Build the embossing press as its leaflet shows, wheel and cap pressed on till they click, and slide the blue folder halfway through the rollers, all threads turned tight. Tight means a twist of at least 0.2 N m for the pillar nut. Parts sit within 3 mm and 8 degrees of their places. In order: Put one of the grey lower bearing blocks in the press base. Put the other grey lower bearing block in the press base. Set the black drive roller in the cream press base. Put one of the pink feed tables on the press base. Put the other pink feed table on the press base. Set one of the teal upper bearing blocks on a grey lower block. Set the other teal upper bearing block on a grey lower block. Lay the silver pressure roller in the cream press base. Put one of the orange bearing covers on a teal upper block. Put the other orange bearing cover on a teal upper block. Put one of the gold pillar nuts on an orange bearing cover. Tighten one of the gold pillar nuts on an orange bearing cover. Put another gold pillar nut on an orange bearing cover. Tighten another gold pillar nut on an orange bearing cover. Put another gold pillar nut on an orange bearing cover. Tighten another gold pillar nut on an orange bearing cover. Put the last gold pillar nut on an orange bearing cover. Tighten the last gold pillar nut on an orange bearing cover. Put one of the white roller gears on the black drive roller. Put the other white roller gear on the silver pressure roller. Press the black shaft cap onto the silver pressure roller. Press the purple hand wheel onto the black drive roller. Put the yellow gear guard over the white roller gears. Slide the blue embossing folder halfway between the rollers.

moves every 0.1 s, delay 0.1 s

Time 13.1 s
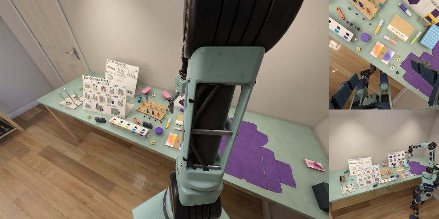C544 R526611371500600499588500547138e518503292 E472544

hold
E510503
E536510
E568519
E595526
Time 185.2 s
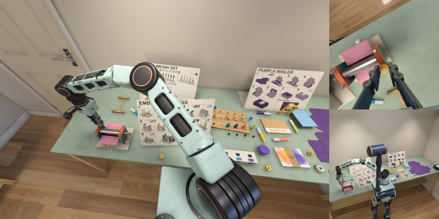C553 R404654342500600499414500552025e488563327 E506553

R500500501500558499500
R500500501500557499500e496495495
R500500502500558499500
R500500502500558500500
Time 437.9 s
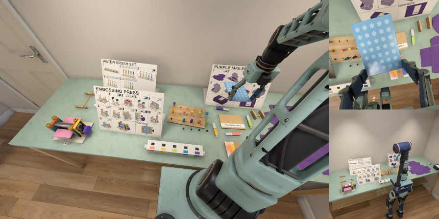C553 R589614355501600500600499496099e556503282 E506553

R434499506
R434500506
R432500505500501501500
R432500503
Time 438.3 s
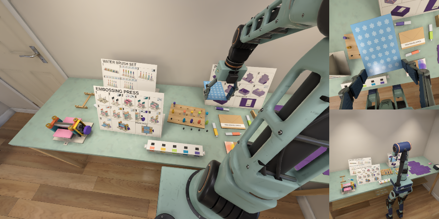C553 R563613357501600500600499495099e549502280 E506553

R433499500
R433500496
R433500491500501501500
R434499486
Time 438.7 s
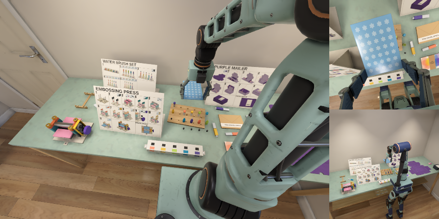C553 R533613356501600500600499494099e542501280 E506553

R435499481
R438500476500500502500
R439500473500501502500
R439500471
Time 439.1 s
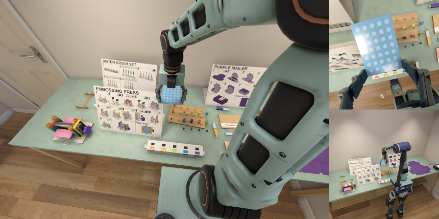C553 R505613348501600500600499493099e536500278 E506553

R439500469
R440500469
R441500469500501501500
R440500469e486506514
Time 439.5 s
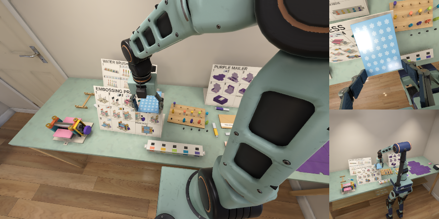C553 R478613334501600501600499492099e530501278 E506553

R440500469
R440500469499500501500
R440500469
R440500469500501501500
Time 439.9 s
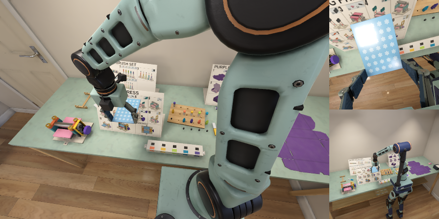C553 R452613320501600500600499491099e522504285 E506553

R441500469
R440500468
R441502469
R440507469500501501500
